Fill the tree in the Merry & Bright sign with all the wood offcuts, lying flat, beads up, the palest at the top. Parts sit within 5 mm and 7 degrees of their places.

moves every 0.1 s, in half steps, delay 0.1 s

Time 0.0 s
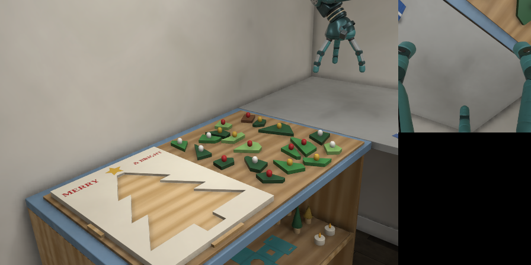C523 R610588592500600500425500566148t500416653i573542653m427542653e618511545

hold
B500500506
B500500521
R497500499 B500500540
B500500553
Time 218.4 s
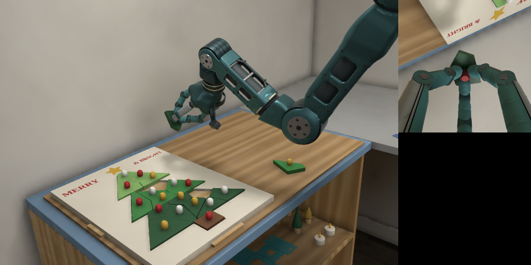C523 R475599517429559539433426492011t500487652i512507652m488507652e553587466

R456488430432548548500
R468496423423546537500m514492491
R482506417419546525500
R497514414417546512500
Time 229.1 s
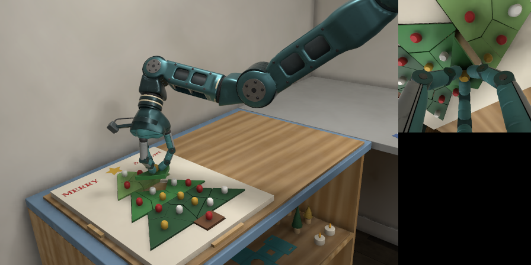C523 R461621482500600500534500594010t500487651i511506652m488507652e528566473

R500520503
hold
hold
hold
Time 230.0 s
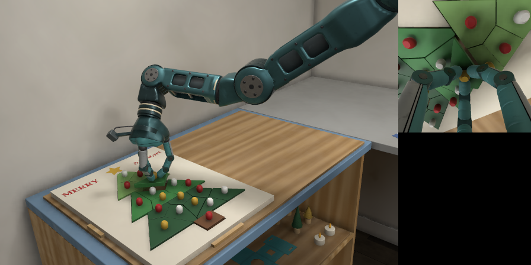C523 R460625482499600500533500595010t500487651i511506652m488507652e527564473

R500512500
R500512500
R500512500
R500510500
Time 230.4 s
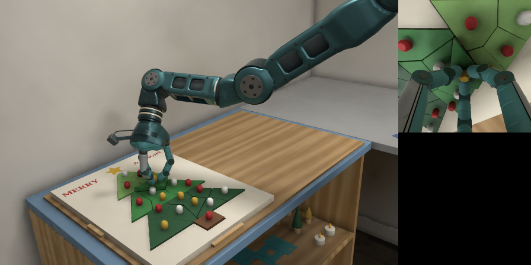C523 R460628483499600501532500595010t500487651i511506652m488507652e527564473

R500510500
R500510500
R500508500
R500506500
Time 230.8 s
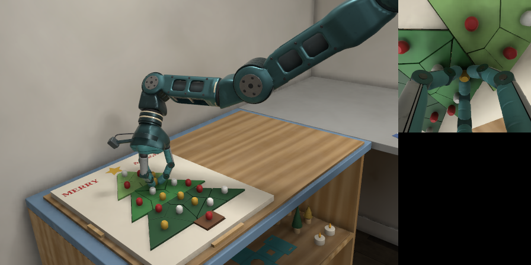C523 R460630483499600501532500595010t500487651i511506652m488507652e527563473

hold
hold
Rt500507497i490494494m509494495
Rt500501499i498499499m502499499
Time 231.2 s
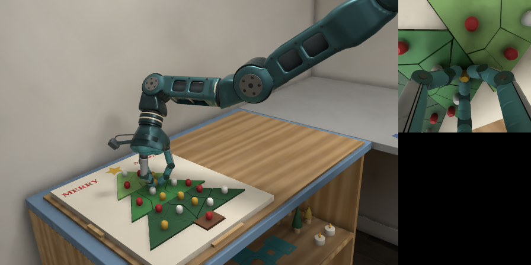C523 R460631483499600501532500595010t500487651i511506652m488507652e527563473

Rt500499500i501500500m499500500
Rt500499500i501501500m499501500
Rt500498500i502501500m498501500
Rt500498500i502501500m498501500
Rt500496500i504502500m497502500
Rm496502500
Rt500497500i504502500
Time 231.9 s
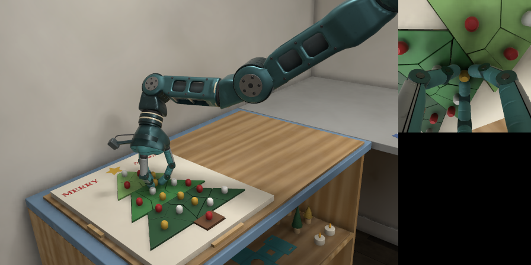C523 R460631483499600501532500595017t500483652i514508652m485509652e527563473

hold
R500496500i501501500m499500500
R500484500t500499500i499500500
R500466503i501500500m501500500
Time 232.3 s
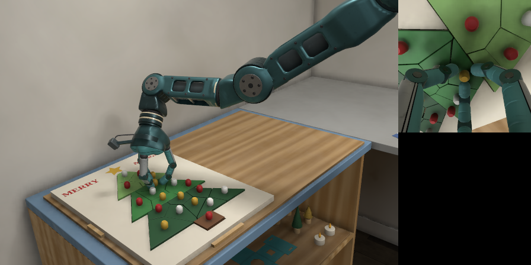C523 R460630483499600501532500595024t500480652i517510652m482510652e527563473

R503446508500502500500
R510430521500506500500t500500501m500500501
R522422546500512500500
R534424571500516500500
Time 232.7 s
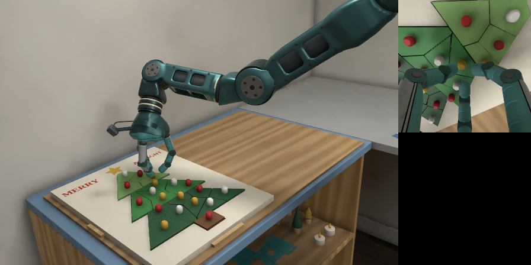C523 R461620485499600501534500594024t500480652i518510652m482510652e528565474

R545434589499520499500
R548446598499524499500
R549458605501526499500t500499500
R549468605501524499500
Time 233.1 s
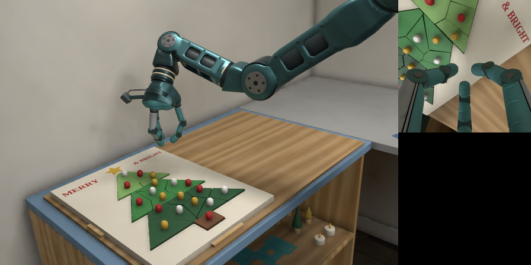C523 R469606502499600501547500588024t500480653i518510652m482510653e532564483

R551476606500524500500
R546484599500522500500
R540496585500520500500
R531506566501516499500
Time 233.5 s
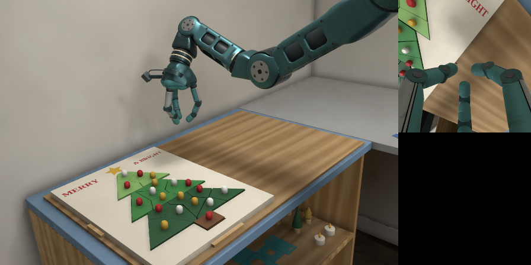C523 R479601523499600501561500579025t500479653i518510652m482510653e538561494

R521514539501510499500
R509514520
hold
R501502501
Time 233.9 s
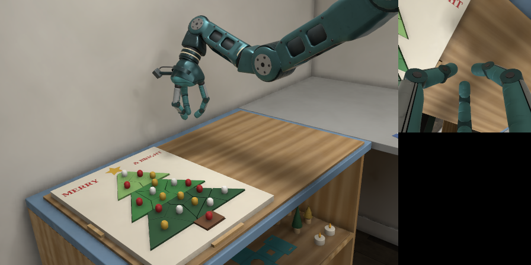C523 R484603533499600501567500574025t500479653i518510652m482510653e541559498

hold
hold
R500500500
hold
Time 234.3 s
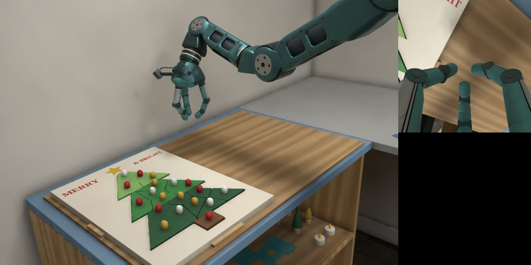C523 R484603533499600501567499574025t500479653i518510652m482510653e541559499

hold
hold
hold
hold
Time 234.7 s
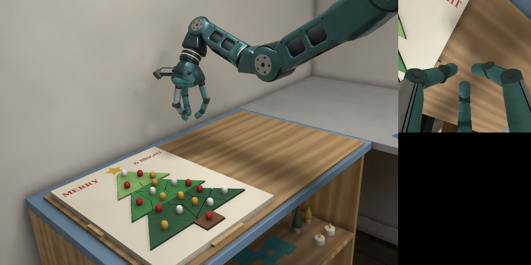C523 R484603533499600501567499574025t500479653i518510652m482510653e541559499

done
